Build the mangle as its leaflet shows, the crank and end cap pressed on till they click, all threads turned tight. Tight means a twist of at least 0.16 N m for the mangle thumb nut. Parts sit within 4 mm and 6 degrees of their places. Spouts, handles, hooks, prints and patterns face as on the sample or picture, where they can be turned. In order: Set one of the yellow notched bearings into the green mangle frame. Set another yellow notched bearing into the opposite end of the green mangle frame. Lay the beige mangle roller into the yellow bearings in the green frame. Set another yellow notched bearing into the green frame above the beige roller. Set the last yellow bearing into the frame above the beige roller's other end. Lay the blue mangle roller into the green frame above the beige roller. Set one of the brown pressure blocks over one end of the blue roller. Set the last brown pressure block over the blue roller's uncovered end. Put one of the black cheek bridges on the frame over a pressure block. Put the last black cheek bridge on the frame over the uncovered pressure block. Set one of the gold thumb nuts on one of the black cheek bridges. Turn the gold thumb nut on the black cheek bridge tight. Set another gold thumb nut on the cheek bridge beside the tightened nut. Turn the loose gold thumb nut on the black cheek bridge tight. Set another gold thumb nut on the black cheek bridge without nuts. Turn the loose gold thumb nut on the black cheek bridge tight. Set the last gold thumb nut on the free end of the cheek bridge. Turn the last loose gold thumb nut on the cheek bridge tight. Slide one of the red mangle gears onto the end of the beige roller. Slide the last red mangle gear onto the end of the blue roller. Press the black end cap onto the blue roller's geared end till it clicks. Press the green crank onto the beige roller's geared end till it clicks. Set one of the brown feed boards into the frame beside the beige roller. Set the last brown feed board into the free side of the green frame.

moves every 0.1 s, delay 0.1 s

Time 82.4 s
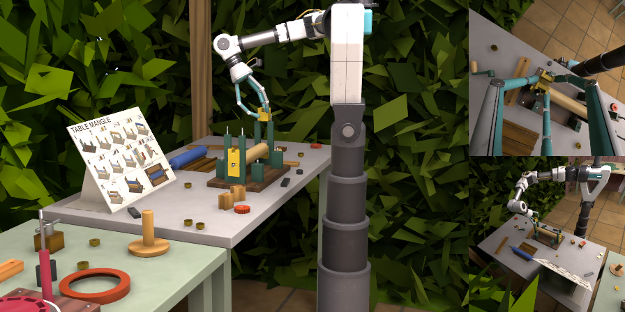C514 R524610845549585480463500407033t500474699i519510699m481510699e576529862

R501513499
R501521499e496501500
R501530499
R501537499
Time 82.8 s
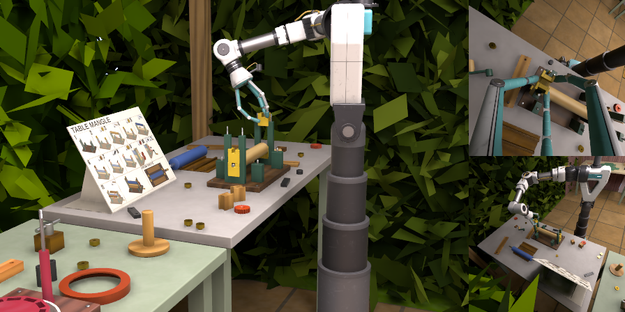C514 R524617845549585480463500407033t500474699i519510699m481510699e574530862

R501539500
R501536499501501501500
R501530499
R501522499
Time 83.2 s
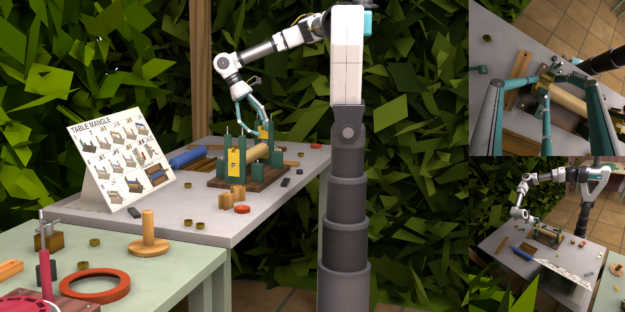C514 R524629845549585480462500407033t500474699i519510699m481510699e571533862

R501515499
R501508499
R501503499
hold
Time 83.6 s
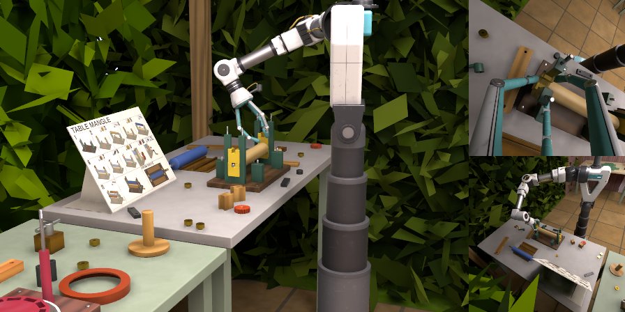C514 R524633845549585480462500407033t500474699i519510699m481510699e570534861

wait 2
Rt500506499i497496499m502496500
Rt500499500i500500501m500499500
Ri501500500m499500500
Rt500498500i502500500m499500500
Rt500498500i502501500m498501500
Rt500497500i503501500m497501500
Rt500496500i508504500m492504500
Rt500498500
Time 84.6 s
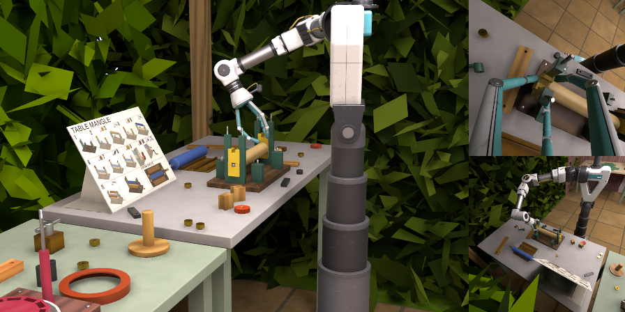C514 R524633846549585480462500407041t500470699i522513700m478512699e570534861

Rt500499500i504503500
hold
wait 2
R501493498
R501485498
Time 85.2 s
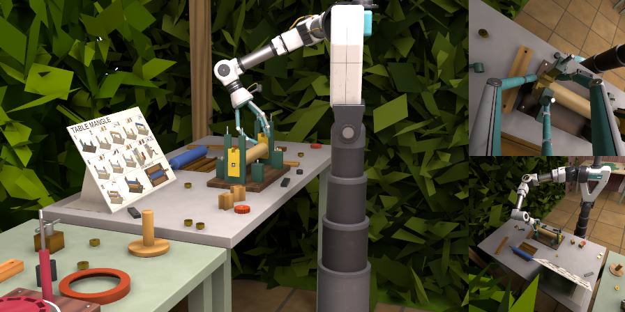C514 R524633846549585480462500407051t500468699i528516700m472515699e570534861

R501470499
R501457499
R501447499
R501442498
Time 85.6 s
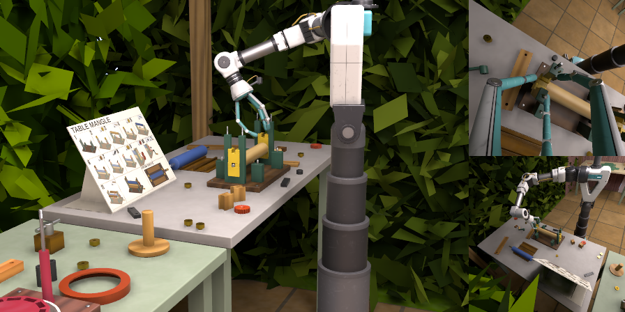C514 R524622846548585481462500407051t500468699i528516700m472515699e574531862

R500440498
R498442499499498500500t500497500i503501500m498502500
R492455502497493503500t500491500i507504500m493505500
R485473504495488506500t500486500i512507500m488507500
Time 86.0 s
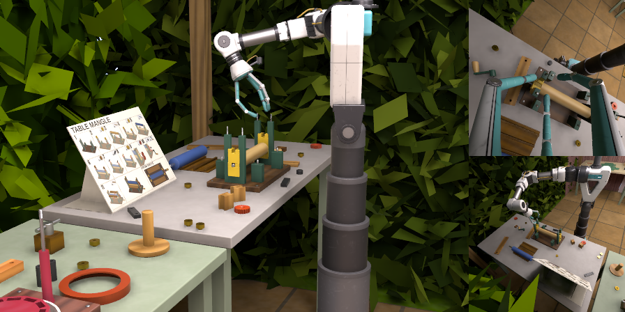C514 R523604846548586481464499407057t500465699i530517700m470517699e577528863

R478492507494484509500t500487500i512507500m488507500
R474506508494482510500
R472513509494480511500i503502500
R471516509494480511500
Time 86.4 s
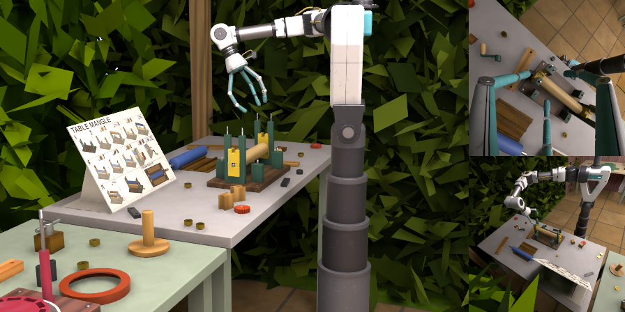C514 R514604849542589483483489402083t500452699i542524700m458524699e573528862

R471517509495479511500e484502497
R470518509495479511500e483502497
R468519509496479512500e483501497
R467520510496479511500
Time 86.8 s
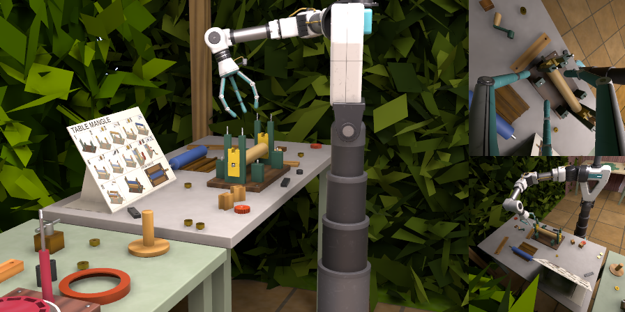C514 R504610852535593486508482402083t500452699i542524700m458524699e567528861

R466520511497479511500
R464520512497478511500
R462522512497478511500
R461523513498478511500
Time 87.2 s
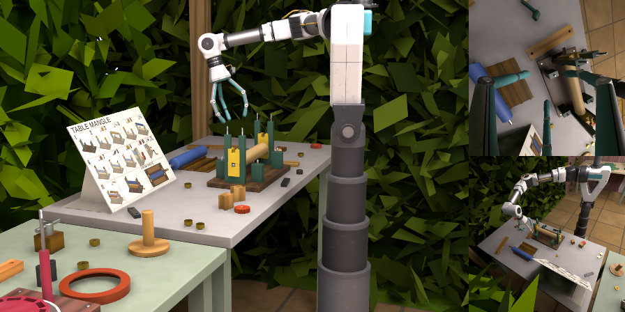C514 R491617857527596489534480408084t500452699i542524700m458524699e560530859

R461524513498478510500
R461523513499478510500
R463522512499478510500
R464521511500478510500
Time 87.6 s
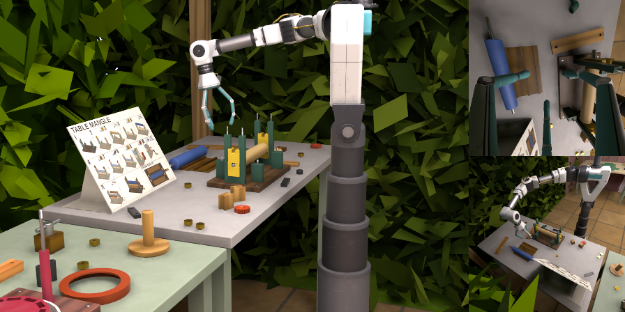C514 R477626861519598492558483420084t500452699i542524700m458524699e551534856

R465521511501478510500
R466520511501477510500
R466520511501477509500
R468520510502477509500
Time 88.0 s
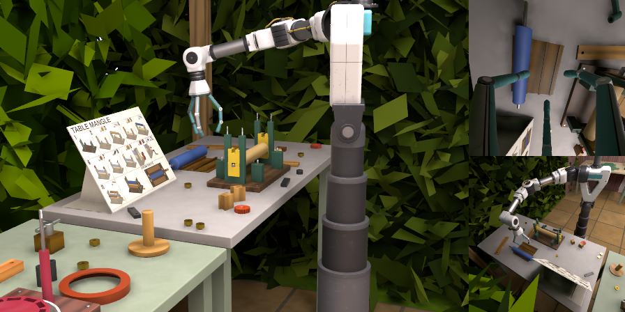C514 R465633865510599496577490438084t500452699i542524700m458524699e544538852

R469522509502478508500
R472524508503480508500
R479526506502485506500
R487525504502490505500
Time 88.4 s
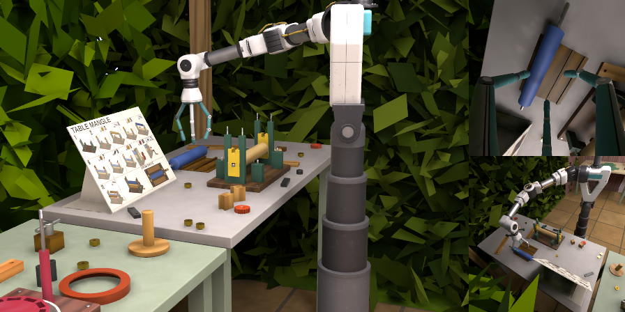C514 R455641869502600499590497457084t500452699i542524700m458524699e537542848

R494518501
R499510500
hold
hold
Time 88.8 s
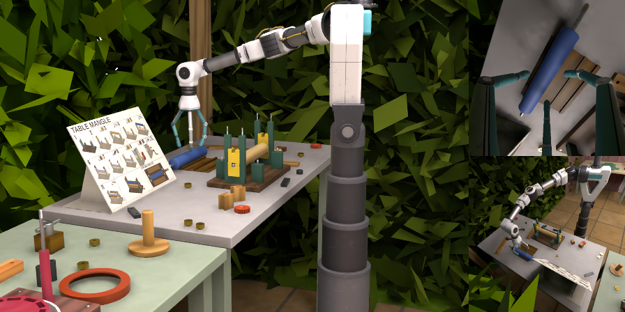C514 R453647870500600500592500461084t500452699i542524700m458524699e536545846

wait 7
R501497498
hold
hold
R502498498
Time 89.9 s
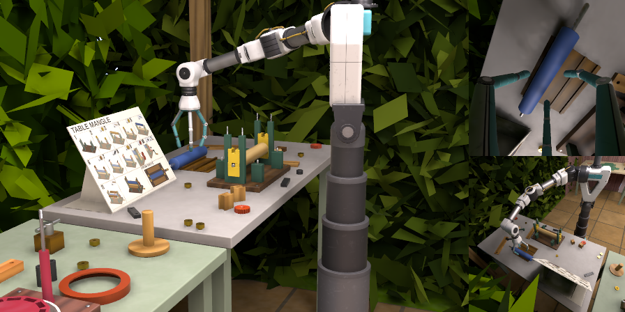C514 R453646869500600500592500461084t500452699i542524700m458524699e536545846

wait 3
R501504498
R502511498
R502521497
R502526498
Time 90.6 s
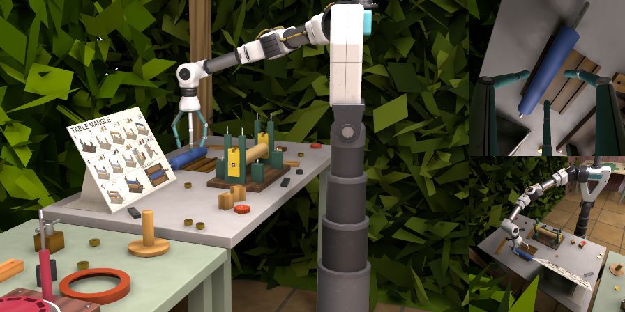C514 R453649869500600500592500461084t500452699i542524700m458524699e535547846

R502526498
R501521498
R501513498
hold
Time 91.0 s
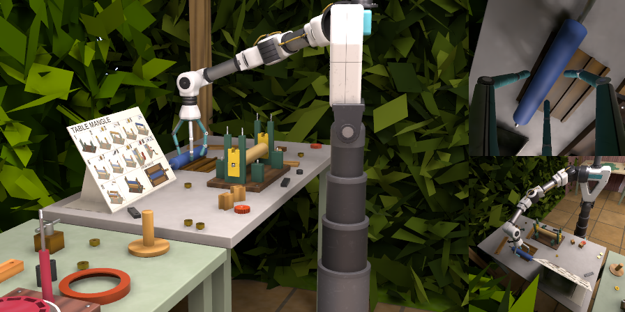C514 R453657869500600500592500461084t500452699i542524700m458524699e533551843

hold
Rt500503500i498498500m502499500
Rt500508500i493496500m507496500
Rt500512500i490494500m510494500
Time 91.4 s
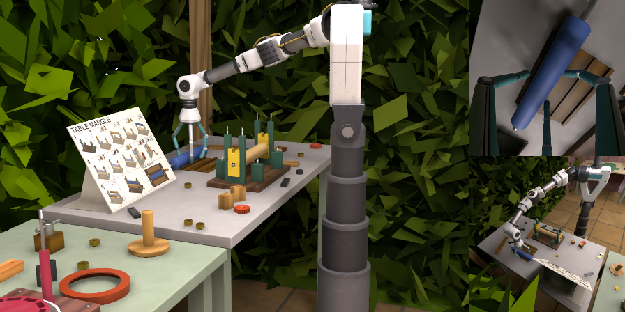C514 R453659869500600500592500461078t500455699i539523700m460523699e533552842

Rt500512500i489494500m510494500
Rt500510500i490495500m510494500
Rt500503499i496497499m504498499
Rt500507498i492495497m508495498
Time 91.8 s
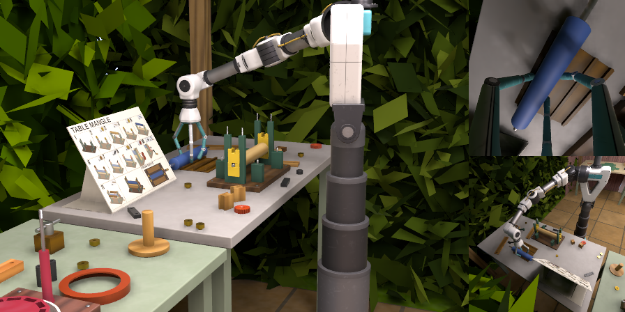C514 R453659869500600500592500461058t500464700i530518700m469519700e533552842

Ri492494497m508495498
Rt500510499i490493498m509493499
Rm508494499
hold
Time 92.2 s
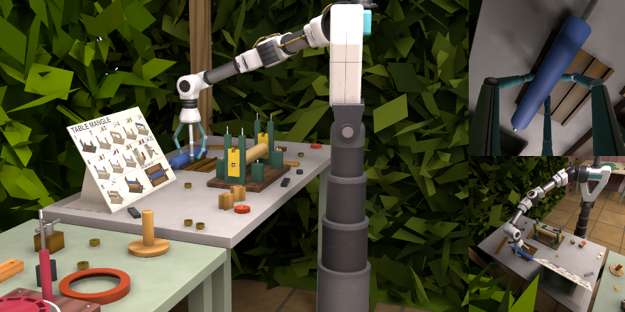C514 R453659869500600500592500461054t500464699i527518699m473518699e533552842

hold
hold
R502491499
R503484498
R508474493
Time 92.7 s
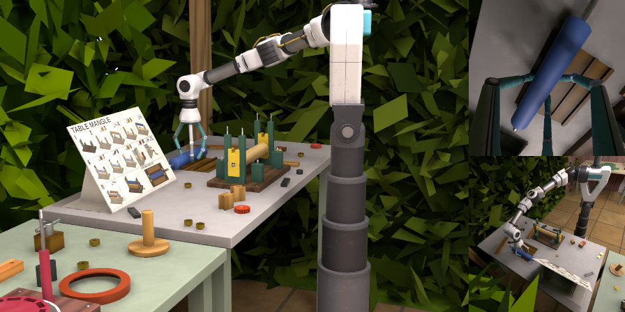C514 R453657869500600500592500461053t500464700i526518699m474518699e534551843

R516466485
R526459475
R535456467
R539455463
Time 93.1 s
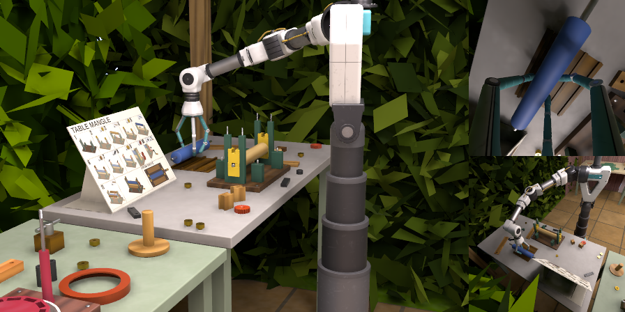C514 R460646863499600500592501461053t500464700i526518699m474518699e544543852

R541454461
R540454461e539476517
R540452462
R539451463
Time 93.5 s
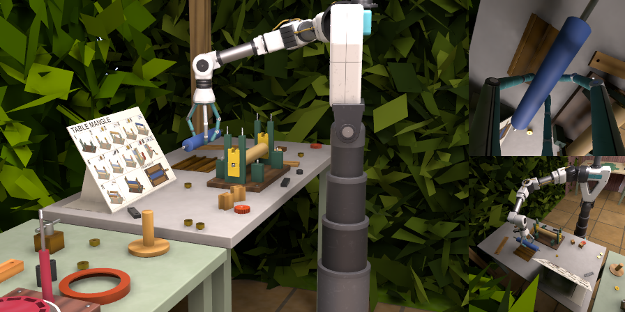C514 R471634853499600501592501461053t500464700i526518699m474518699e559534859

R539450463
R538450463
R538451463
R540455462
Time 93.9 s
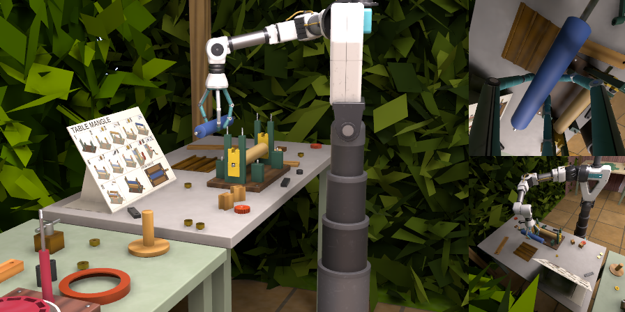C514 R484619841499600501592501461053t500464700i526518699m474518699e571529862

R542460460
R545466457
R547471455499499499500
R548479455
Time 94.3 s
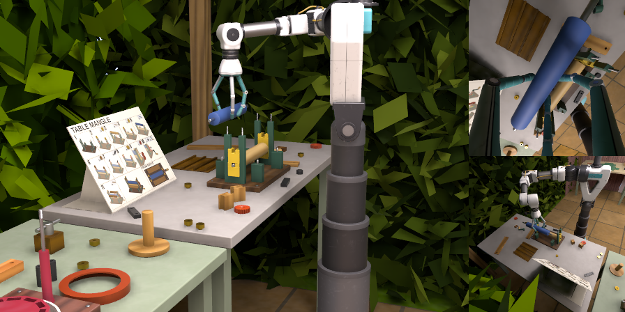C514 R497606829499600501592501461053t500464700i526518699m474518699e581526863

R545487457
R536504465
R526521475
R514537486
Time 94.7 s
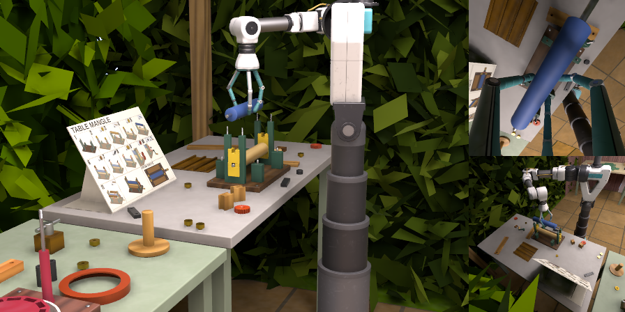C514 R511604816499600500592501462053t500465700i526518699m474518699e586525863

R507546493
R503544497
R502536499
R501522499
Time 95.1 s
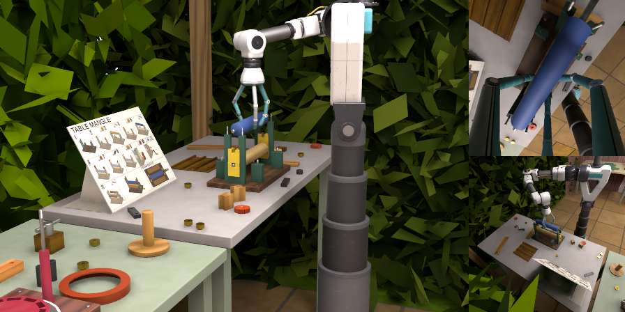C514 R514618814500600500592499462053t500465700i526518699m474518699e585528863

hold
hold
R501499499
hold
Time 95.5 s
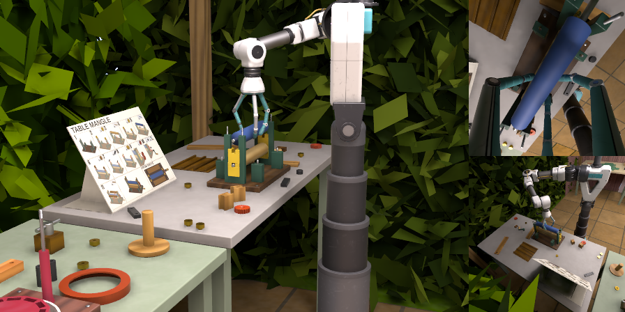C514 R514623814500600499592500462053t500465700i526518699m474518699e584529863

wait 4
R500499498
R500502498501500501500
R500504498
R500507498
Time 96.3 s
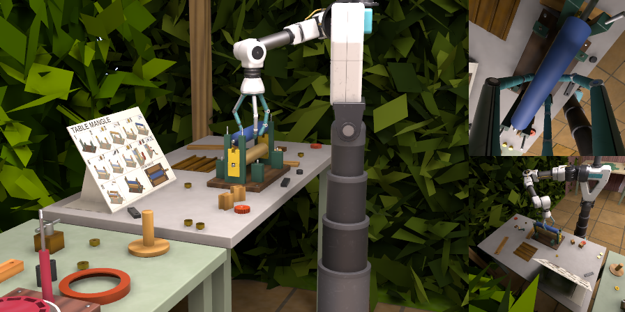C514 R513624814500600500592500462053t500465700i526518699m474518699e584529863

R501510498
R501515499
R501515499
R501514499
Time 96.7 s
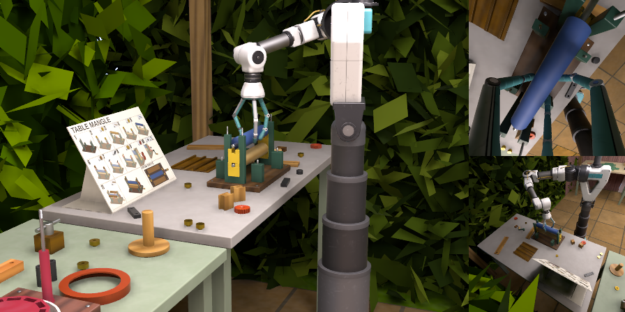C514 R513629814500600500592501462053t500465700i526518699m474518699e583530863

R501511498
R501508498
R501504498
hold
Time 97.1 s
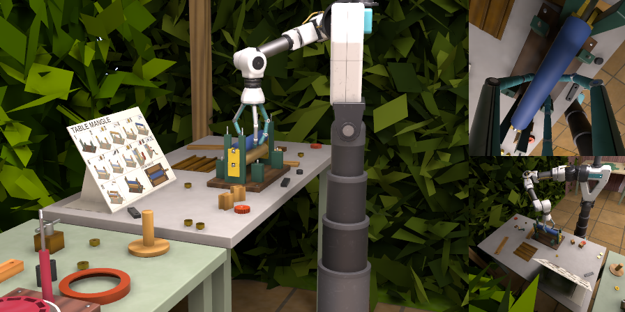C514 R513632814499600500592501462053t500465700i526518699m474518699e582531863

hold
R500500499t500509498i494494498
Rt500505499i499497499m501497499
Rt500497499i507501500m493501500
Rt500491500i512504501m488504501
Rt500491500i513504501m487504501
hold
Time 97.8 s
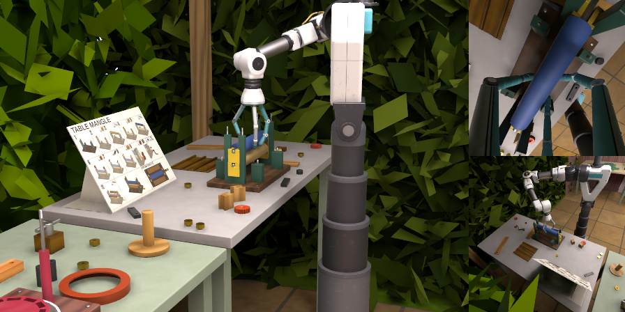C514 R513633814499600500592501462067t500459699i534520699m466520699e582531863

Ri503501500m497501500
hold
Ri499500500m501500500
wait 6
R501493499
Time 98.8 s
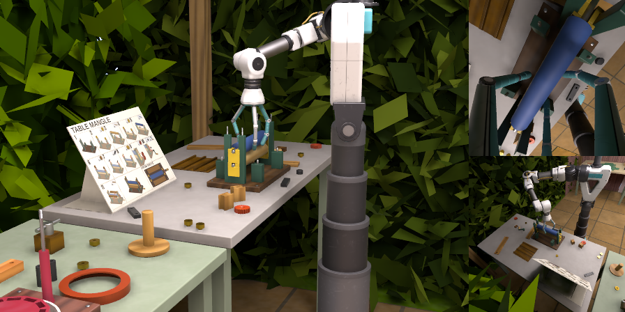C514 R513633814499600500592501462076t500455699i539522700m461522700e582531863

R501485498
R501470497
R503460493501501499500t500503500i498499500m503499500
R508461481502502498500t500508500i493496500m505498500
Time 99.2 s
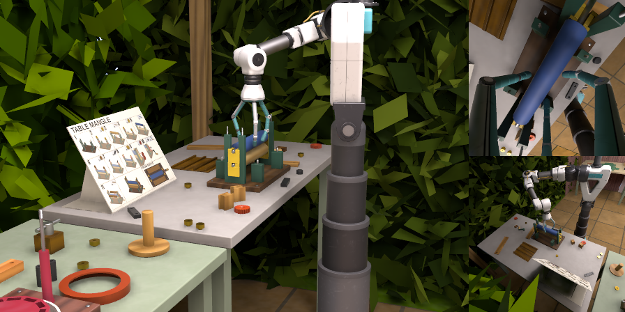C514 R513626814499600500592501461075t500456699i538522700m462522700e583529863

R514472466504503496500t500510500i496498500m504498500e483497501
R520486450505503495500t500505500i496498500m504497500
R524496439507504494500t500503500i496498500m504497500
R526502432507505494500t500501500i498499500m502499500
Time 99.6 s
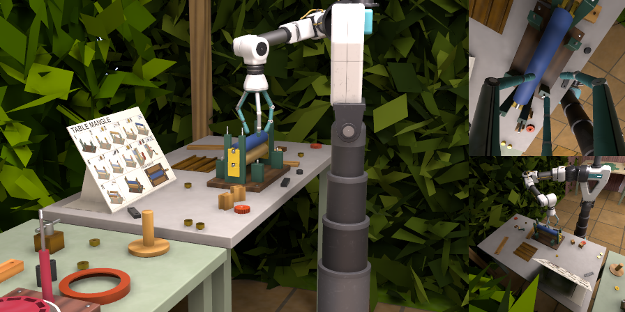C514 R519619801504600505591499458061t500464699i533519700m467519700e573530862

R525506429508506494500t500506499i493496498m506496498
R520510428509506493500t500501500i499499500m502499500e406527466
R514515427510507492500t500503499i495497499m506497499e398531451
R503520429511508492500t500497501i502501501m499501501e400534437
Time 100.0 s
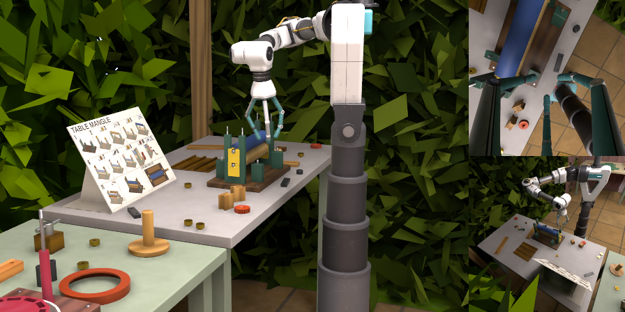C514 R527622779512598515588497452053t500468699i529516699m472516699e542538852

R492525430512508492500
R480527433511508493500
R470527436511507493500e438530424
R462525440510506494500e445512425
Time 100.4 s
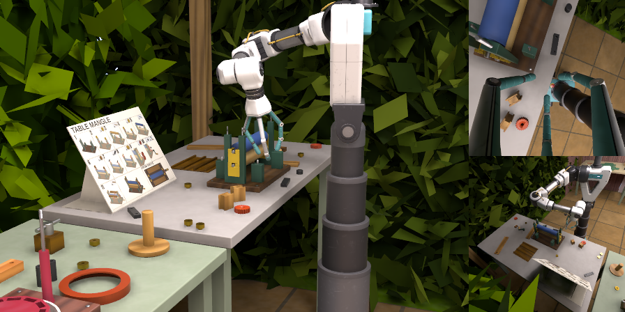C514 R523630758522594526583496444056t500466700i530517699m471517700e514550826

R457524444509505495500e453505426
R452522446508505496500
R450520448507505497500e468501429
R450519450507504497500e473497428
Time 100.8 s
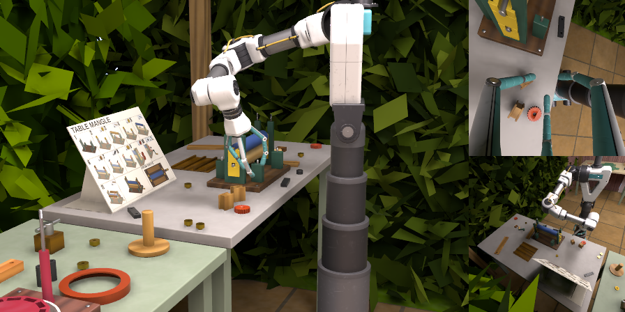C514 R506639738531588535578497438056t500466700i530517700m471517700e500553800

R452518454507504498500
R461518462506503499500
R471517472504502499500
R484513484502501500500
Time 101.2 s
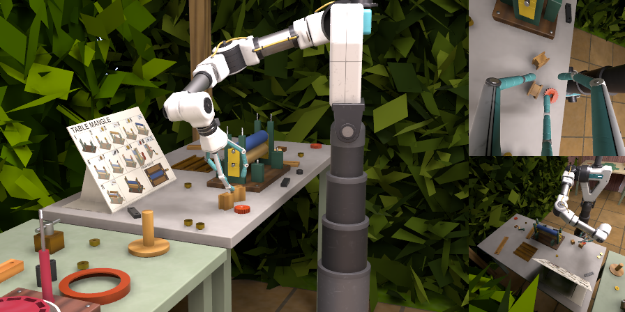C514 R495644727534585540576499435056t500465700i530517700m471517700e495553779

R493508493
hold
hold
hold
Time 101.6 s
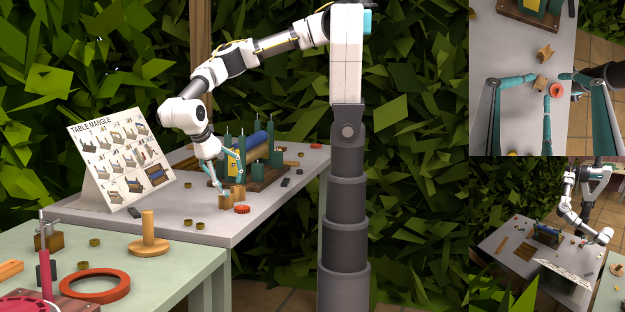C514 R493646726534585540576500435056t500465700i530517700m471517700e495554776

hold
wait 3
R500504499
R500510500
R500519500500499500500
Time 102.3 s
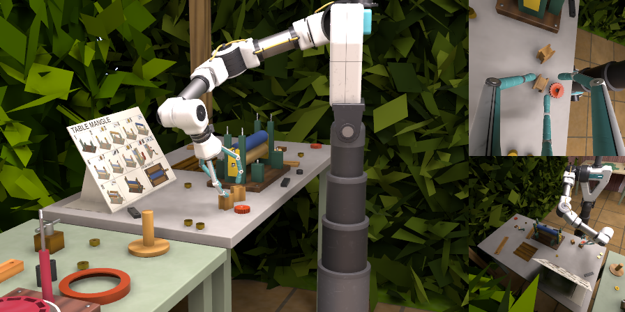C514 R493647726534585540576500435056t500465700i530517700m471517700e495555776

R500524500
R500524499
R500520499
R501512499
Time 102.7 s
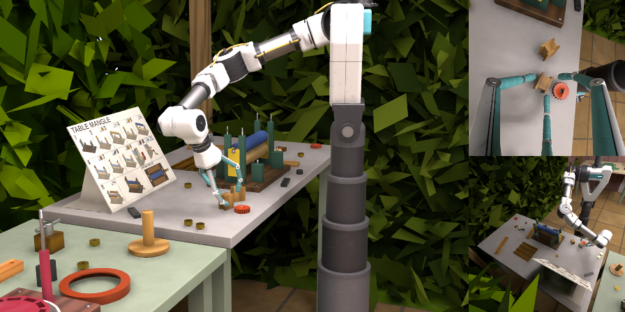C514 R492655726534585540577500436056t500465700i530517700m471517700e496559774

R501506499
hold
Rt500503500i498499500m502498500
Rt500509500i493496500m507496500
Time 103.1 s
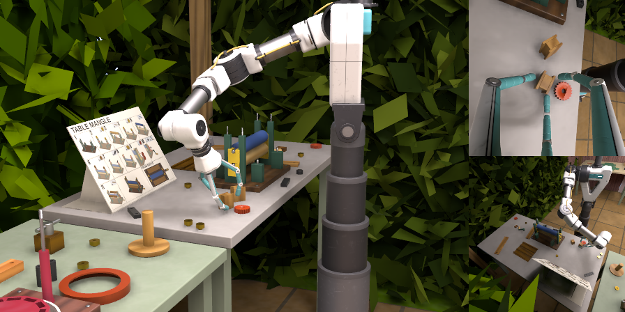C514 R492657726534585540577500436055t500466700i530517700m471517700e497560774

Rt500512500i490494500m510494500
Rt500512500i490494500m511494500
Rt500502499i498499499m503499499
Rt500505497i494496497m506496497
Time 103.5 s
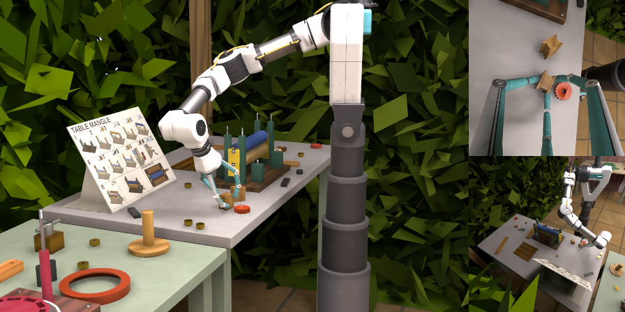C514 R492656726534585540577500436037t500476700i522513700m479513700e497560774

Rt500509497i490493496m510492496
hold
Rt500510498i492493498
Rt500511497i494493498m506493498
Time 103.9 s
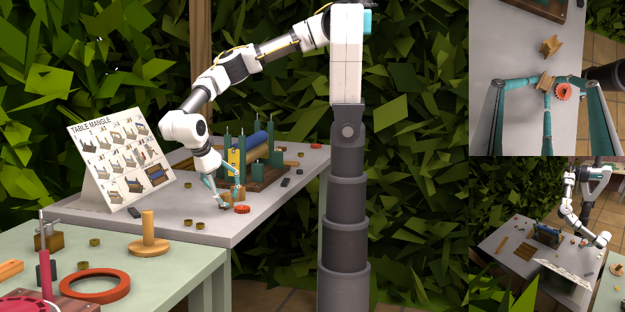C514 R492657726534585540577500436032t500476699i518512698m482512698e497560774

Rt500510497
Rm506492498
hold
hold
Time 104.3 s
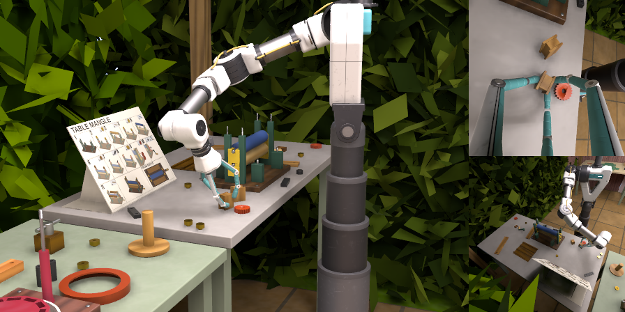C514 R492657726534585540577500436032t500476699i518512698m482512699e497560774

R501493499i495492498
R501484501
R503470507500502501500m505492498
R505457515500505501500
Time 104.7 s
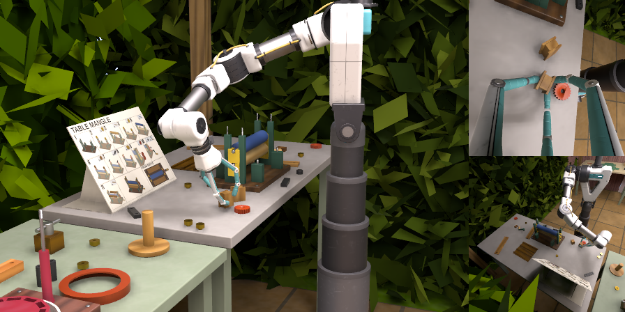C514 R492653726533585540577500436032t500476699i519511698m482511699e496557776

R508448527499508502500
R510444537499511503500
R512442543498513503500i496492499m504491498
R513442546499514503500e511457564
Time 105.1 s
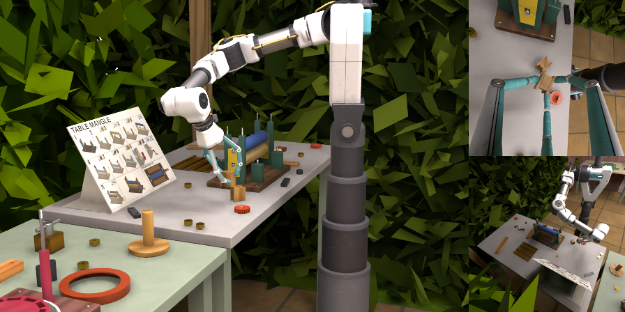C514 R495636737534587535569501428032t500475699i519511698m482511699e496548793

R513442546499514502500e515453562
R513442545499514502500
R514443546499514501500
R514445547499515501500i497492498m504492498
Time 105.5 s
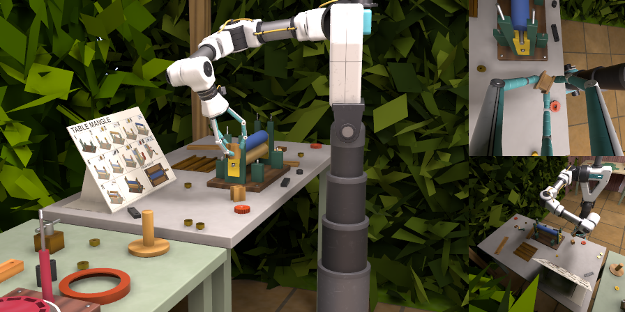C514 R499617752536589527557502418033t500475699i519511699m481510699e502533814

R515448551499515501500
R515451554499516501500
R516456557499517501500
R517460560499519500500
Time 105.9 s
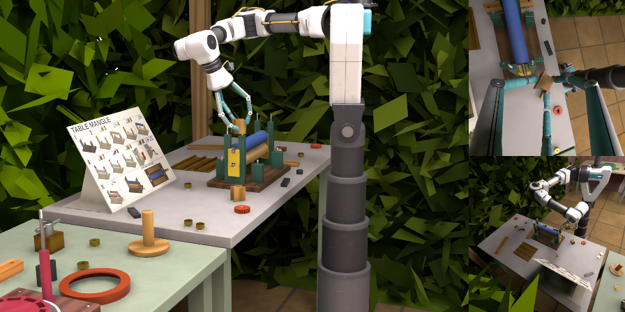C514 R504600771539590517539501408033t500475699i519511699m481510699e516525833

R518466563499520500500
R518471565500520499500
R519477567500520499500
R519484569500520498500
